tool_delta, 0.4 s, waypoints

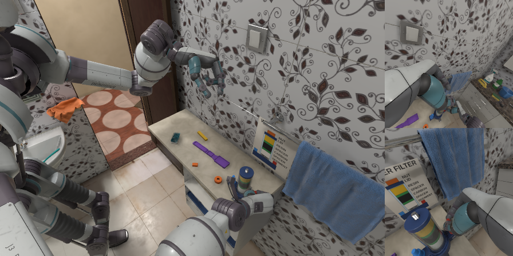R 228 770 475, 10 69 72, 99 2 -16, 0, tips 22 45 153, 24 71 155, 9 56 78. L 54 356 584, 28 64 -72, -93 0 -36, 9, tips 22 -37 154, 24 -79 155, 9 -55 92. Base. Camera 1616, -2 66 75, 100 3 0

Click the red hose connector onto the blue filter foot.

R488499512501499501501t506528489i505473488m500500500 L500500500t500501499i501500500m500500499 B500500500
